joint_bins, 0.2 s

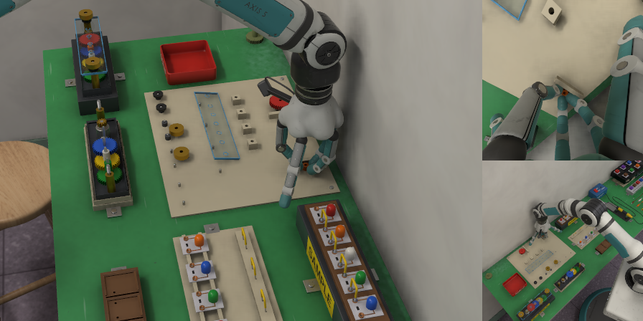R joints 13 57 72 0 51 23, 701 -145 16, 0 0 -100, 81 -59 0, 9, tips 0 -13 147, 113 -37 129, 8 11 147, -6 8 147, -112 -37 130. Torso joints 668. Base. Camera 64 -922 904, 41 63 -66, 85 -53 1

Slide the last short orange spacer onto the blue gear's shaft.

128 128 128 128 128 128 7 128 129 128 128 128 128 128 128 128 130 126 130 128 128 128 128 128 128 128
